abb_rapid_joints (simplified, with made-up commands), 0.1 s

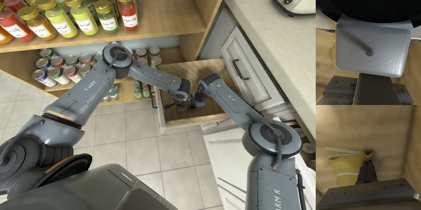R joints 85 1 -116 54 -67 15 14, 561 -42 483, -7 2 -100, -74 -67 4, 3. L joints 86 14 -113 88 -55 -12 109, 510 20 482, 19 -13 -97, -79 -61 -7, 3. Torso joints 317. Base. Head 31 69. Camera 208 29 1184, 31 19 -93, 52 -85 0
T_ROB_R: MoveAbsJ [85.1,0.7,-116.3,53.7,-66.7,15.0,14.1], v10, fine, tool0;
T_ROB_R: g_MoveTo 2.6;
T_ROB_L: MoveAbsJ [85.6,14.4,-113.2,87.6,-54.9,-11.5,109.3], v10, fine, tool0;
T_ROB_L: g_MoveTo 2.7;
Set_torso [316.5];
Set_base [0.0,0.0,0.0];
Set_head [31.4,68.8];

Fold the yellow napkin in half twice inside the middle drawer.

T_ROB_R: MoveAbsJ [85.1,0.3,-116.7,53.4,-67.4,15.1,14.1], v30, fine, tool0;
T_ROB_R: g_MoveTo 0.1;
T_ROB_L: MoveAbsJ [85.4,14.2,-113.2,87.8,-55.1,-11.8,109.7], v30, fine, tool0;
T_ROB_L: g_MoveTo 5.6;
